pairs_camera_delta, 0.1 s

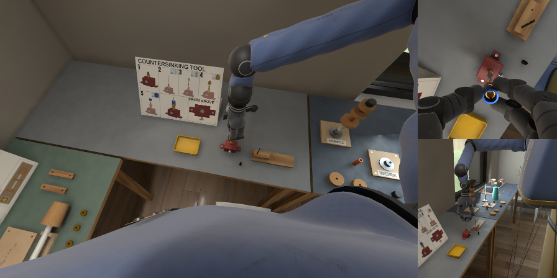R 101 -32 864, 0 46 89, 22 87 -45, 9, tips 0 -16 176, 15 17 178, -15 14 177. Camera 914, 0 -46 -89

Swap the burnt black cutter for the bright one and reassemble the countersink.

position x=+3 y=+3 z=+7 rotation rx=-0.1 ry=-1.0 rz=-2.9 grip=-9 thumb thumb_x=+0 thumb_y=+8 thumb_z=-3 index index_x=+0 index_y=-8 index_z=-3 middle middle_x=+0 middle_y=-6 middle_z=-2
